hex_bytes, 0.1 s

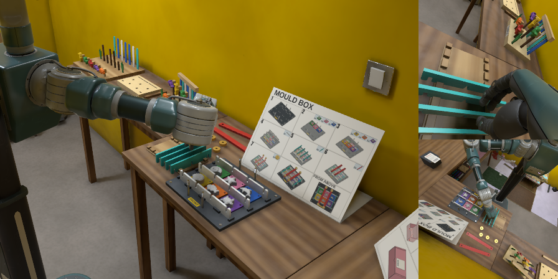R -54 759 1283, 0 100 0, -32 0 95, 15, tips 16 32 125, 24 61 126, 7 62 125, -10 40 66, -21 40 59. Base. Camera 833, 1 50 87, 100 -2 0

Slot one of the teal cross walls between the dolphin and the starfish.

8108CD8217EA7F86D1D84800800800800800800800800800800800800800800800800800800
